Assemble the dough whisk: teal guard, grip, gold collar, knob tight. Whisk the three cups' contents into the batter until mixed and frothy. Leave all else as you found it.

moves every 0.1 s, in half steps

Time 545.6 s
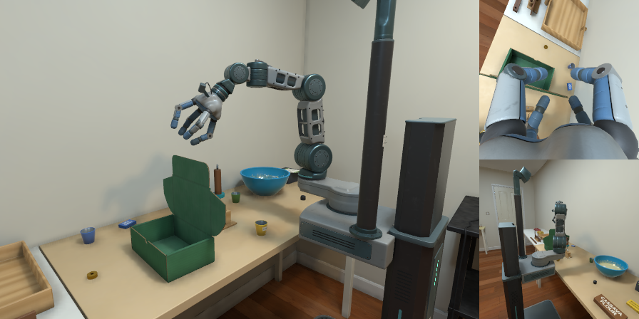C511 R454522482435573476463498593064t500458658i542500657m500542658r459500658e563486523

hold
R500502500499500501500
hold
hold
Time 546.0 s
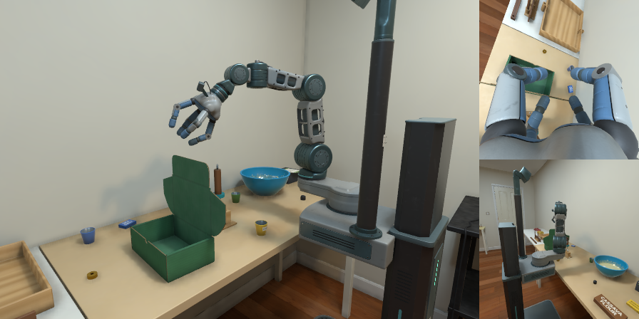C511 R453522481434571475465500594064t500458658i542500657m500542658r459500658e563486523

B500500499
B499500494
B498500487
B497500480
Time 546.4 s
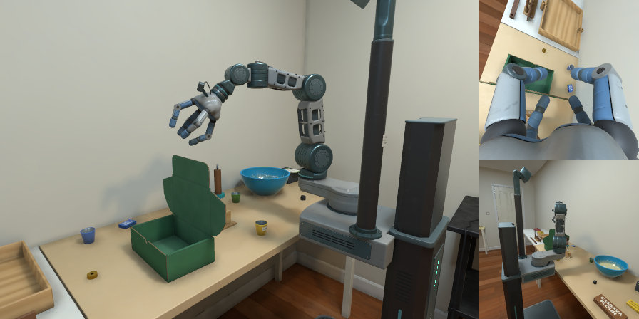C511 R454522483434571476466500594064t500458658i542500657m500542658r459500658e564486524

R501502501 B496500474
R501502501 B495500468
R501502501 B494500462
B493500457
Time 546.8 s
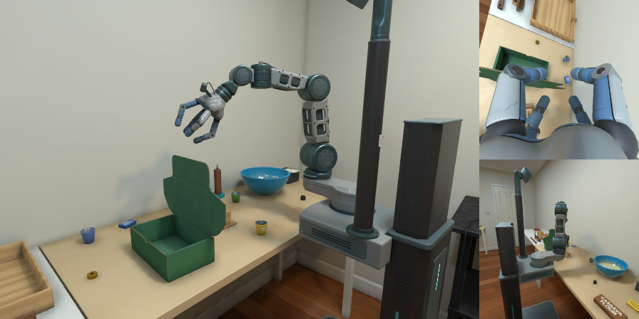C511 R456522496432571483475500597064t500458658i542500657m500542658r459500658e569486526

R500502503 B492500451
B491500446
B490500441
B489501437
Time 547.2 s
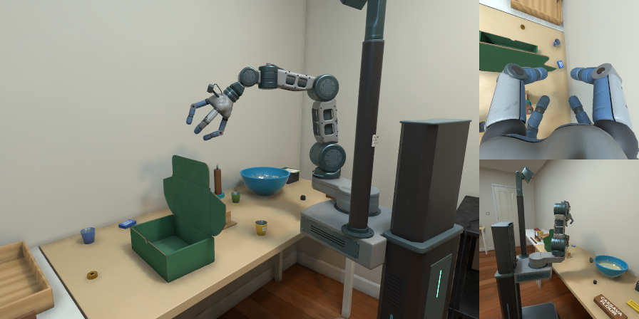C511 R462522518430571494491500600064t500458658i542500657m500542658r459500658e579486529

B489501432
R501502501 B489501429
B488501426
B487501423
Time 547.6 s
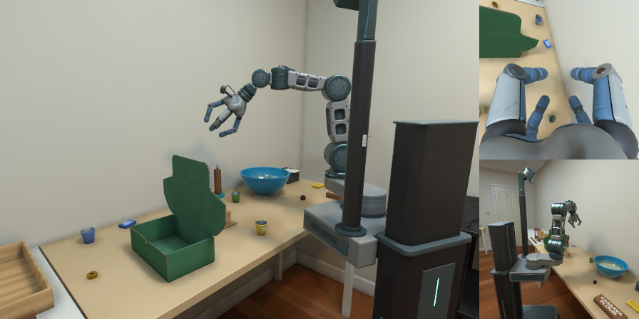C511 R476522545430571509513500599064t500458658i542500657m500542658r459500658e593486531

B487501420
B487501418
B486501416
B486501415
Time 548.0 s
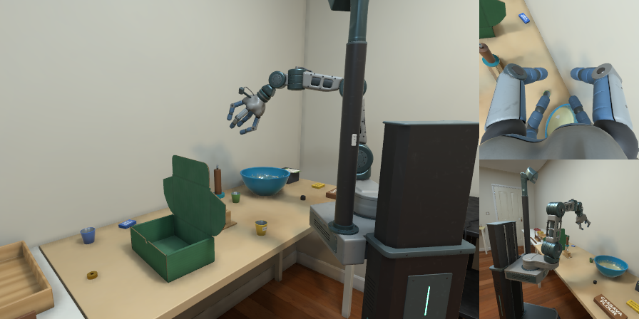C511 R499522571434571526536500593064t500458658i542500657m500542658r459500658e608486529

B486501415
B486501415
B486501415
R503502500 B486501416
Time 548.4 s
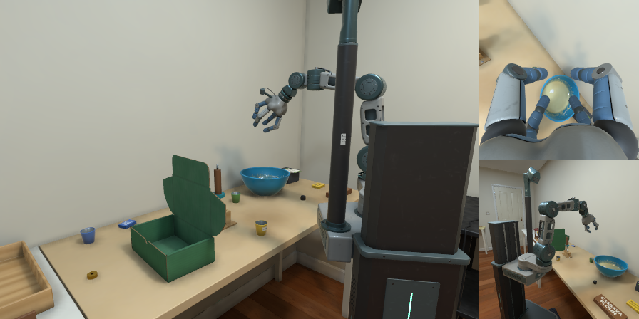C511 R527522591443571542559500581064t500458658i542500657m500542658r459500658e624486523

B487501418
B487501420
B487501422
B488501425
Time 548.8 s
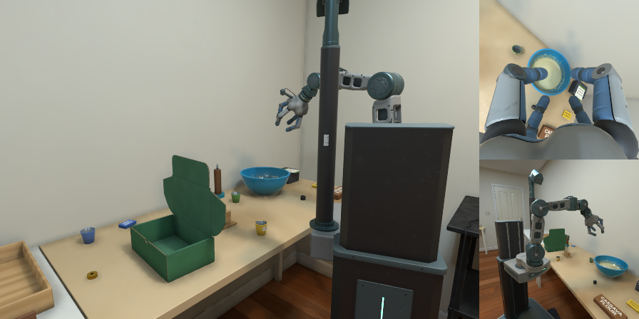C511 R557522602455571554577499564064t500458658i542500657m500542658r459500658e639486512

B489501428
B490502433
R504504504500500500500 B490502438
B490502443
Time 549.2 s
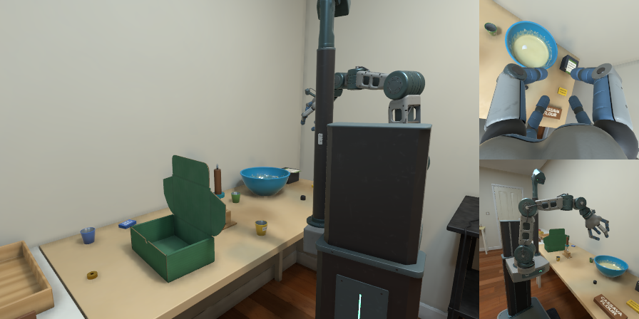C511 R589522607467571562589500546064t500458658i542500657m500542658r459500658e648486501

B491502448
B492502453
B494502458
B495502462
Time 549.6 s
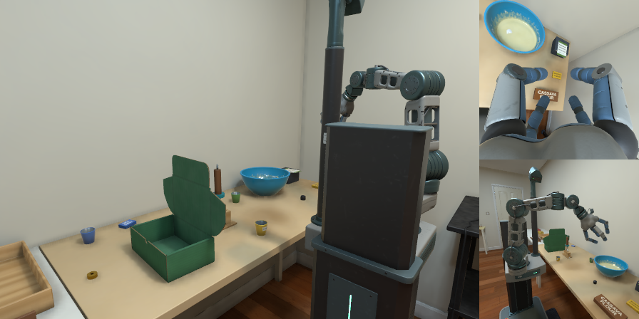C511 R613520602476570567595501532064t500458658i542500657m500542658r459500658e651486495

B496502468
R486516528 B497502474
B498502479
B499502483
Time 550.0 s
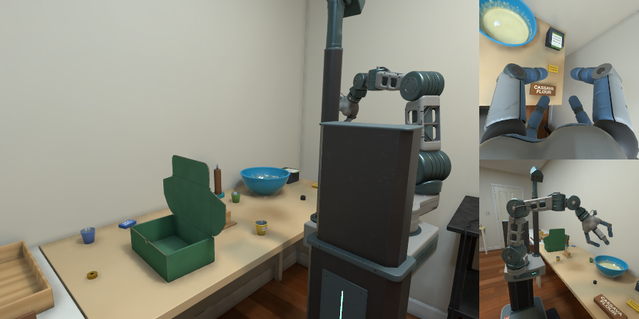C511 R620523606482572567597500526064t500458658i542500657m500542658r459500658e651487493

R498492485
B497502502
B491502512
R500504506 B483501525
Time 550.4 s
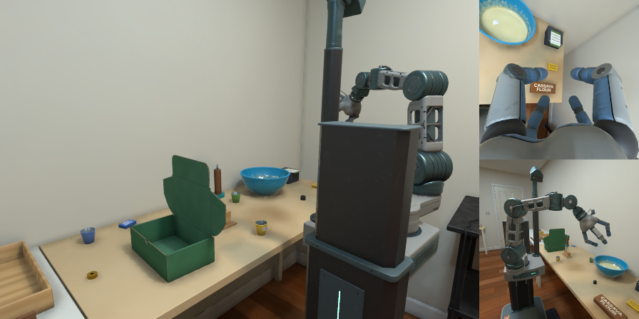C511 R620522603483571568597500524064t500458658i542500657m500542658r459500658e651486490

R504498501 B475501542
B468499558
R508508512 B461498569
R496502502500498500500 B455497576
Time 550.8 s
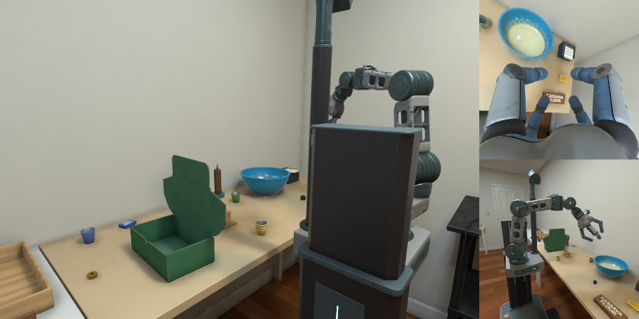C511 R592522594475571566593500536064t500458658i542500657m500542658r459500658e636487488

R497500500 B450496580
B447495585
B445494587
B444494586
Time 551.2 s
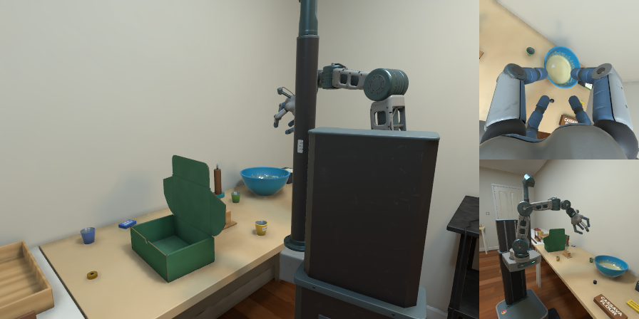C511 R542522571460571558582500557064t500458658i542500657m500542658r459500658e610487477

B444494582
B445494579
B447494575
B450495568
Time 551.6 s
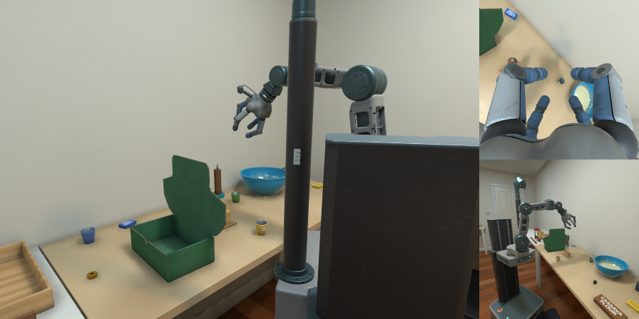C511 R498522534447571546566500575064t500458658i542500657m500542658r459500658e586487460

B455495559
B461496551
R503502506 B468496541
B476497531
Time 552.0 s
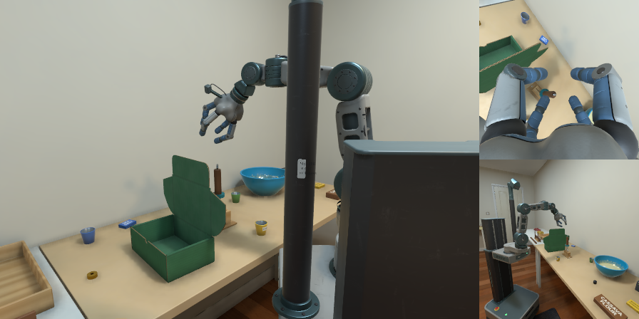C511 R471523503441572537553500585064t500458658i542500657m500542658r459500658e574487443

R521492495501500501500 B484497522
B493498513
R532484489 B499498509
B503498513
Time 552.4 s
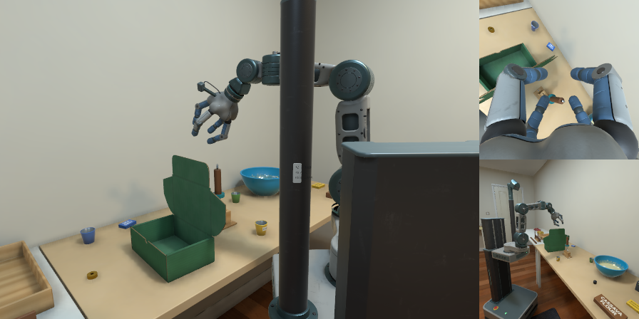C511 R469521494439571536550499587064t500458658i542500657m500542658r459500658e577486435

B505498524
R495508506 B507498537
R499506504 B509498547
R508500497 B511499557
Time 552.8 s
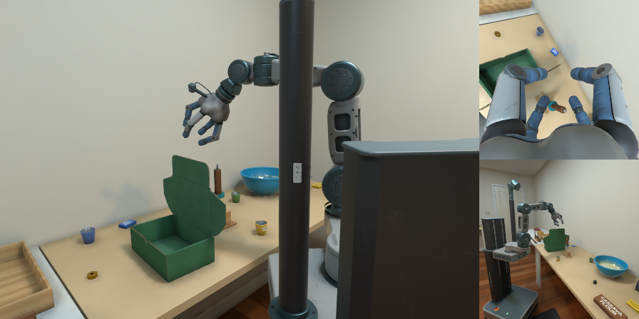C511 R459523490437572530543500590064t500458658i542500657m500542658r459500658e573486438

B512499566
B513499573
R499504504 B515500577
B516500583
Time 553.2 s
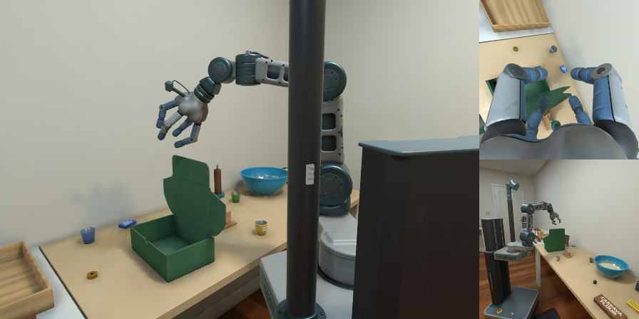C511 R441522473432571518526500597064t500458658i542500657m500542658r459500658e562486443

B517500587
B517500590
B518501591
R504502501 B519501592
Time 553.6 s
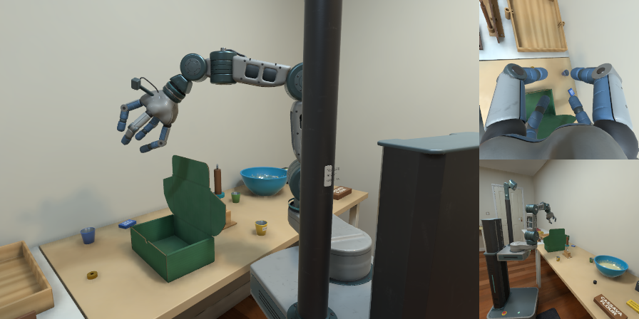C511 R422522446430571502502500600064t500458658i542500657m500542658r459500658e546486446

B519501589
B518501587
B518501582
B517501576
